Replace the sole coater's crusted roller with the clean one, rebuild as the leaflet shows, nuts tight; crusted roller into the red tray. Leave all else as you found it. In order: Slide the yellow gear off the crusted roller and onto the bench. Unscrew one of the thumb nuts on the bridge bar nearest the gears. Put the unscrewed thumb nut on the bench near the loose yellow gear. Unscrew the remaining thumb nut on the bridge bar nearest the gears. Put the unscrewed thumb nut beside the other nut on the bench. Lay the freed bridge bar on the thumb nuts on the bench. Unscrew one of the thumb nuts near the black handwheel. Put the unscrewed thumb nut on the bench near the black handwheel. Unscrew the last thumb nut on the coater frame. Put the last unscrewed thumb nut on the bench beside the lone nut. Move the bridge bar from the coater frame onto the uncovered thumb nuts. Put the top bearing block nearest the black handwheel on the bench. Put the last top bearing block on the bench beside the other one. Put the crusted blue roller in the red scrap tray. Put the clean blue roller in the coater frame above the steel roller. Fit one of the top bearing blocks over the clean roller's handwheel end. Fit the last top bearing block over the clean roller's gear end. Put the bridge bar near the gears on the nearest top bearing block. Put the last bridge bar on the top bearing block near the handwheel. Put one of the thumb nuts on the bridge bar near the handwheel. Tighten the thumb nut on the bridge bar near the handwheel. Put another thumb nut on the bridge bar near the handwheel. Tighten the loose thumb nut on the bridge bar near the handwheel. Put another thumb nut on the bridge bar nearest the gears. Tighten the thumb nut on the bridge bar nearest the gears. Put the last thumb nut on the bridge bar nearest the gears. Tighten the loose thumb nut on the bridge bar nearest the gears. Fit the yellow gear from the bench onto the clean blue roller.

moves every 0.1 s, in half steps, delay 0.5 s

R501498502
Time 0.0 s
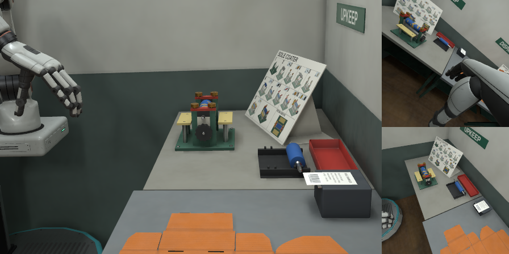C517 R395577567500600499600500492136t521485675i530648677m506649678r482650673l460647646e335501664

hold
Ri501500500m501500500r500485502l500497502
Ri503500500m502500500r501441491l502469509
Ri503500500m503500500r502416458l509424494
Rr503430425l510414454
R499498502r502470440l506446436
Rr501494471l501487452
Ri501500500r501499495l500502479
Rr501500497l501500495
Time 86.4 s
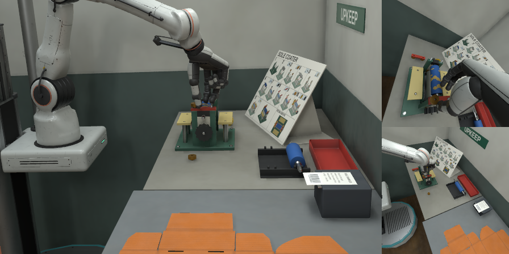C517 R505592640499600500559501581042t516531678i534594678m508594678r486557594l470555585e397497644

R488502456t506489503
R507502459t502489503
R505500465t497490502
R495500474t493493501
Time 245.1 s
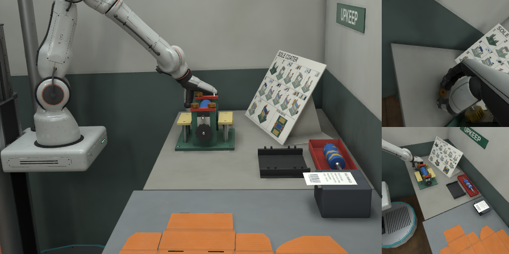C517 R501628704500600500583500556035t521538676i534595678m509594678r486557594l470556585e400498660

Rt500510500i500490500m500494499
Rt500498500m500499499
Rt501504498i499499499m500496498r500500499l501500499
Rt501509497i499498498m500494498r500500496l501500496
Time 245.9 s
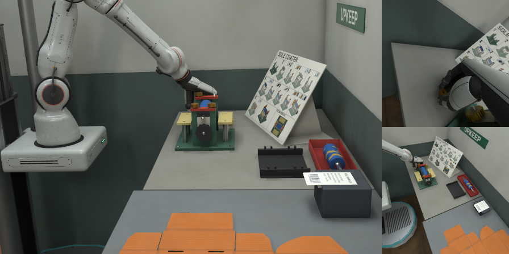C517 R501629704501600500583500556019t521545677i534584679m509586678r486557594l470556585e400498660

Rr499501496l500501497
Rr500501496l500501497
R499496498
R499484498r500501496l500501497
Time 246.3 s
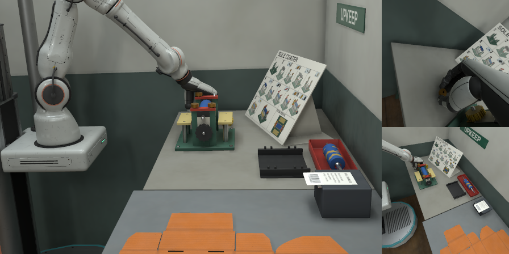C517 R501629704501600500583500556018t522546676i533585678m509586678r486557589l470556581e400498660

R499466498500496500500
R499438496500478500500
R502414491500462500500t500509498i500496499r499502498l500501499
R507394481500450500500l500501499
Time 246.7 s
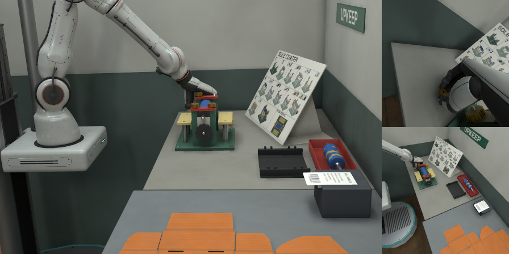C517 R501629704501600500583500556018t522546676i533585678m509586678r486558584l470558576e400498660

R513386472501444502500t500511498i499495499m499493497
R520386457501442504500t500513496i499495498m499492496r500502499
R524396444501442504500t501513496
R531408430501442504500t501514496i499494498m500491496
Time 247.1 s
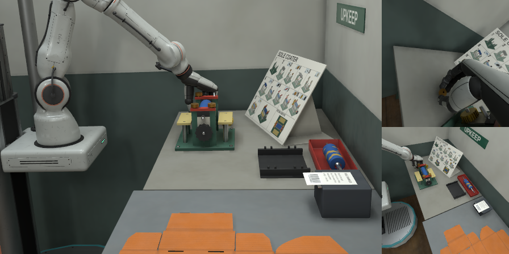C517 R501622703501600499579500562018t522546676i533585678m509586678r486559581l469559573e397497658

R536424418499442504500m500491497
R537462415499448504500
R533496423499454504500
R520520453499470504500
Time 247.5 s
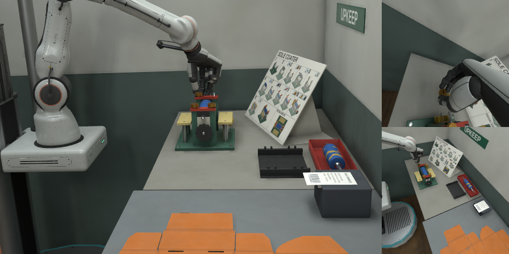C517 R504598698502600499548500587017t521547676i534584678m508585678r486560579l469560572e396497655

R507526481499486502500
R499518498499494502500
hold
hold
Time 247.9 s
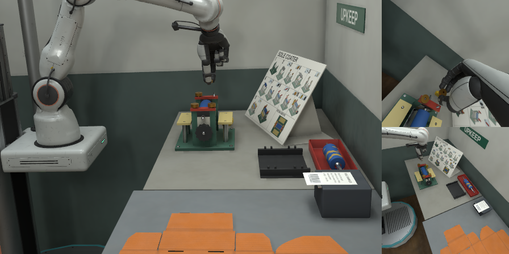C517 R511583681503600500508500600016t521547676i534584678m509585678r486561579l469560572e410501651

hold
R497504497503502495500
R497510497504502493500
R497512497505500495500
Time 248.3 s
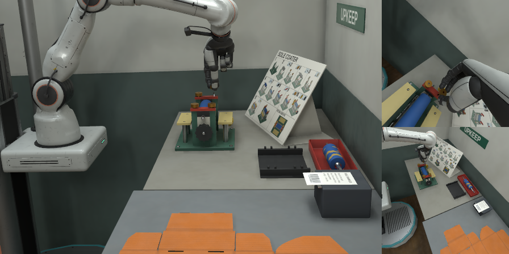C517 R514587675501600500493500600016t521547676i534584678m509585678r486561579l469560572e419506649

R498514499
R498512499
R498512499500504500500
R498506499500526500500
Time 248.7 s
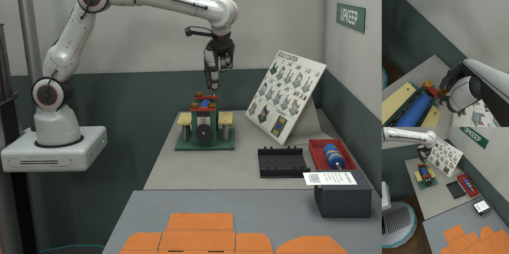C517 R514588675502600500493500600016t521547676i534584678m509585678r486561579l469560572e419506649

R498500499502548499500
R498498499502560499500
R498498499502562499500t502510497i499495498m500493497
R498498499504562499500t501503499i500498499m500498499
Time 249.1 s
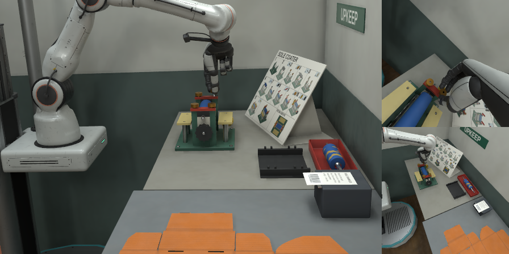C517 R514591675504600502493498600016t521547676i534584678m509585678r486561579l469560572e418506649

R498498499504558499500t500499500i500501500m500501500
R498498499501536498500t500499500i500502500m500501500
Rt500498500i500502500m500502500
Rt500498500i500502500m500502500
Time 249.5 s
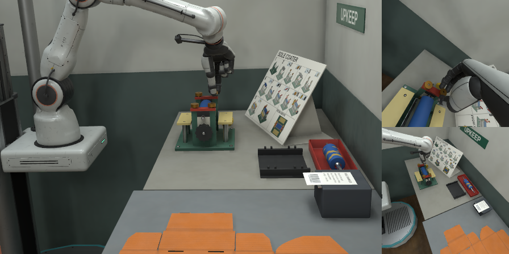C517 R514592675503600502523497597016t520547676i534584678m509585678r486561579l469560572e410501649

Rt501494500i500506500m500507500r500499502l500499502
Ri499507500m500507499l500500504
Rr500497508l500498505
R497498503498500501500r500498505l501497508
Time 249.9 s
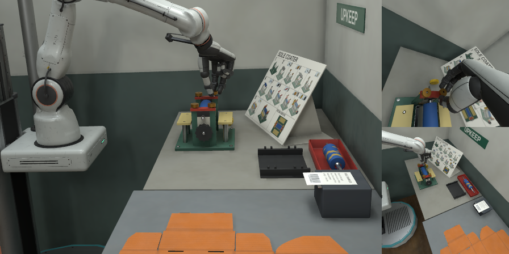C517 R514592675504600503559495581019t520546676i534586678m509587679r486561579l469560572e399497651

R494498524495500503500r500498509
R496496547493500506500r500499507l501500504
R506498552r500499506l501500502
R520498542t501503500l501500502
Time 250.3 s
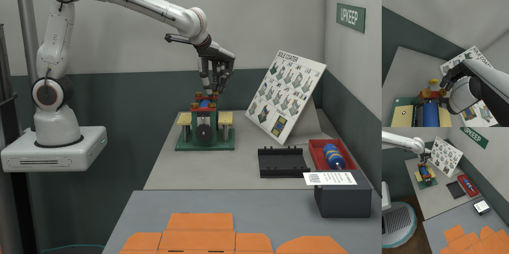C517 R514592675505600503559495581030t521540676i534592678m509593678r486560581l468559574e398497651

R534498520500500500500t499506500
R543498499l500499501
R541498474t494506499l500499501
R527498455t489503499
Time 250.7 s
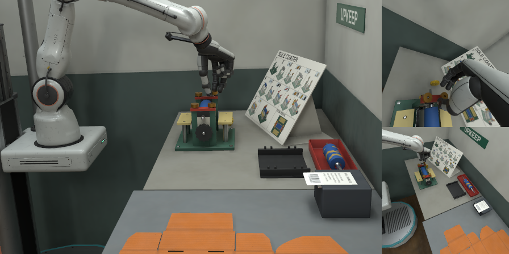C517 R513592680502600500559499581037t521536677i533594678m509594678r486557591l469556582e398497652

R501498450t490496500
R478500456t493491501
R461500477t497490502
R454500500t501491502
